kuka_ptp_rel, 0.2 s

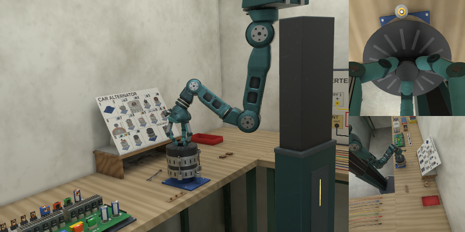R joints -33 3 127 20 -94 156, 337 209 179, 0 0 -100, -43 -90 0, 29, tips 0 -22 151, 20 12 151, -20 11 151. Torso joints 823. Base. Camera -778 1104 552, 78 -60 -18, -62 -78 -6

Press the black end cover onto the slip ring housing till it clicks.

PTP_REL {A1 -0.08, A2 -0.51, A3 0.86, A4 -0.06, A5 -0.13, A6 0.10}
GRIP(13.8)
